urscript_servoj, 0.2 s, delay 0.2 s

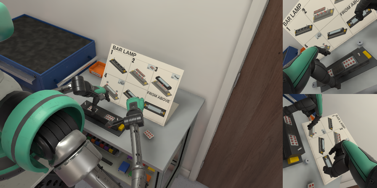R joints -3 54 -21 121 30 -29 0, 461 -183 135, 49 4 -87, 65 64 40, 27, tips 15 18 124, 15 76 126, 6 44 74, -10 40 66, -22 39 60. L joints 20 12 -48 108 -6 -88 50, 427 -5 101, 1 0 -100, -100 -2 -1, 96, tips 15 12 123, 23 -102 126, 6 -106 126, -10 -40 66, -21 -39 59. Torso joints 402. Base. Camera -199 -571 939, 65 36 -67, 52 -85 5
servoj([-0.0480, 0.9351, -0.3728, 2.1156, 0.5214, -0.5029, -0.0059]) # right
rq_move(184) # right
set_thumb([0.015, 0.018, 0.124]) # right
set_index([0.015, 0.076, 0.126]) # right
set_middle([0.006, 0.044, 0.074]) # right
set_ring([-0.010, 0.040, 0.066]) # right
set_little([-0.022, 0.039, 0.060]) # right
servoj([0.3512, 0.2037, -0.8435, 1.8915, -0.1055, -1.5419, 0.8746]) # left
rq_move(0) # left
set_thumb([0.015, 0.012, 0.123]) # left
set_index([0.023, -0.102, 0.126]) # left
set_middle([0.006, -0.106, 0.126]) # left
set_ring([-0.010, -0.040, 0.066]) # left
set_little([-0.021, -0.039, 0.059]) # left
set_torso([0.402])
set_base([0.000, 0.000, 0.0000])

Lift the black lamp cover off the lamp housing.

set_index([0.015, 0.075, 0.125]) # right
set_little([-0.021, 0.039, 0.059]) # right
servoj([0.3385, 0.2089, -0.8480, 1.8724, -0.1135, -1.5116, 0.8829]) # left
rq_move(4) # left
set_thumb([0.015, 0.007, 0.124]) # left
set_index([0.023, -0.102, 0.125]) # left
set_middle([0.006, -0.103, 0.126]) # left
set_ring([-0.010, -0.040, 0.065]) # left
set_base([0.000, 0.000, -0.0001])
